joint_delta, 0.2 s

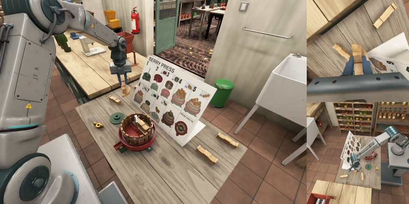R joints -44 41 -12 85 10 55 -33, 532 346 127, 0 0 -100, 89 -46 0, 21. Torso joints 551. Base. Camera 222 -280 582, 49 56 -67, 76 -65 0

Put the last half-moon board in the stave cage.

R480470460544525493560479 T501 B500500500
